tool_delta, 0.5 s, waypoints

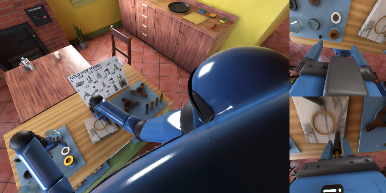R -269 824 364, 0 100 0, 71 0 70, 32. L -490 742 134, 0 100 0, 77 0 64, 94. Base. Head -40 56. Camera 964, 0 83 55, 100 0 0

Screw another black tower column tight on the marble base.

R500500500500500517468 L500500500 B500500500
